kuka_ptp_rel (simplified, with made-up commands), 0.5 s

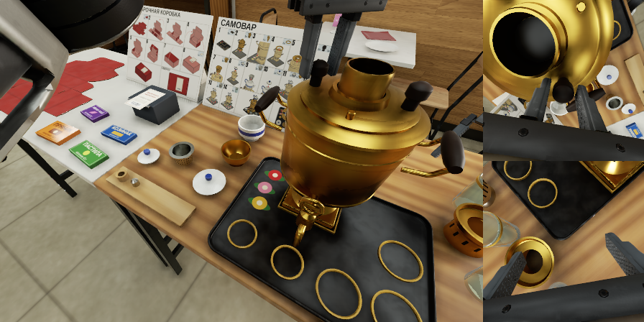R joints 73 75 -68 76 -68 108 -114, 379 -433 143, -24 44 -87, 87 49 1, 110. L joints 114 -17 -85 43 -72 105 -104, 448 -120 308, 0 0 -100, -23 97 0, 34. Torso joints 346. Base. Head 0 46. Camera 120 0 440, 69 0 -72, 0 -100 0

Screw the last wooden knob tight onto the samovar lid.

R: GRIP(110.0)
L: PTP_REL {A1 1.52, A2 -0.45, A3 -3.39, A4 -0.84, A5 3.57, A6 -1.03, A7 63.20}
